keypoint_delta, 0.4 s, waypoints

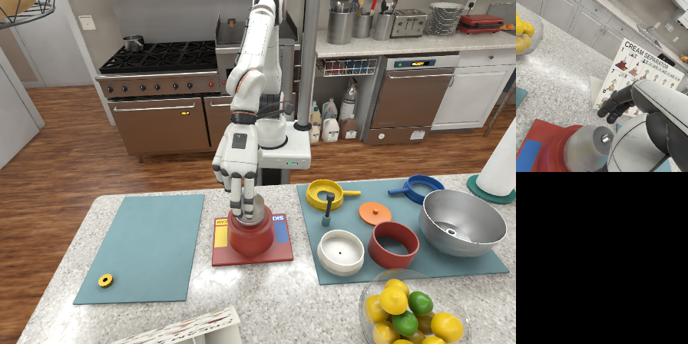R -39 538 545, 1 100 -2, -18 -2 -98, 103, tips 21 4 177, 34 128 178, 9 128 178, -14 57 86, -31 56 77. Base. Camera 1653, -2 64 77, 100 3 0

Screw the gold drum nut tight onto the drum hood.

R500463501501500504500500495t500499500i499501500m500501500r500500506l501499507 B500500500
